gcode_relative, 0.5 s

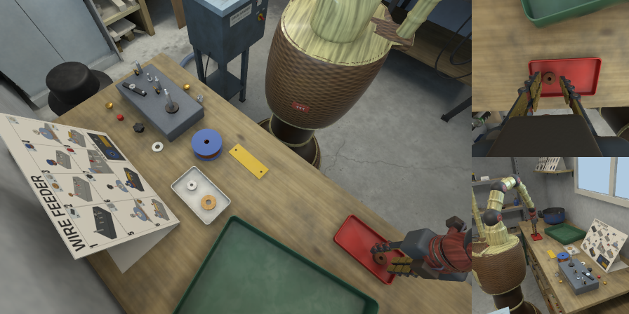R 557 360 807, 1 0 -100, -30 -95 0, 42. Camera 748 3 1438, -40 -17 -90, -43 90 2

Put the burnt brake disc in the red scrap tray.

G91 G1 X-8.9 Y-113.3 Z53.4 A0.0 B0.0 C0.0 S58.1
